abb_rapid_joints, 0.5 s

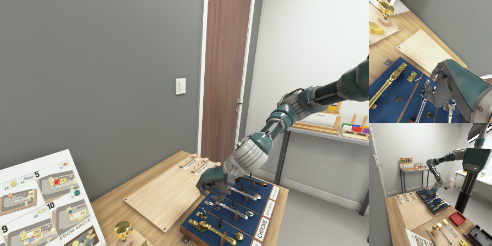R joints 49 53 -91 118 12 -71 90, 443 -148 61, -1 -2 -100, 99 -12 0, 7, tips 18 31 107, 18 63 108, 6 43 74, -10 40 66, -22 39 59. Torso joints 877. Base. Camera 302 313 484, 45 -84 -30, -88 -48 1
MoveAbsJ [49.0,53.0,-91.4,118.1,11.9,-70.5,90.4], vmax, fine, tool0;
g_MoveTo 6.5;
Set_thumb [17.6,31.4,106.8];
Set_index [18.2,62.5,108.0];
Set_middle [6.5,43.3,73.9];
Set_ring [-9.6,40.0,66.2];
Set_little [-21.6,38.6,59.5];
Set_torso [876.6];
Set_base [0.0,0.0,0.0];

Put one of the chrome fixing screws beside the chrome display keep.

MoveAbsJ [52.7,53.2,-95.3,113.6,14.2,-54.6,77.5], vmax, fine, tool0;
g_MoveTo 6.7;
Set_thumb [17.6,31.2,106.8];
Set_middle [6.5,43.4,74.1];
Set_ring [-9.7,40.0,66.3];
Set_little [-21.5,38.6,59.5];
